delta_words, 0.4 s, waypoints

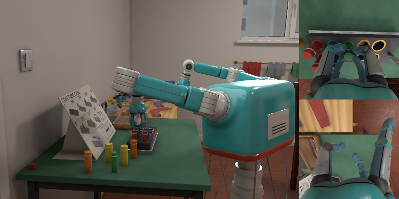R 203 330 1834, -19 97 16, 57 24 -78, 31, tips 0 -22 123, 90 0 114, 0 22 123, -96 0 108. L -54 397 1357, 1 100 0, -63 0 78, 16, tips 0 13 122, 15 0 122, 0 -17 122, -14 0 122. Base. Camera 481, 0 19 98, 100 -1 0

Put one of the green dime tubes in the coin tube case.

R right 0t500500500i504500497m500500500r500500501 L right 0 open 11t500507500i507500500m500493500r493500500 B500500500
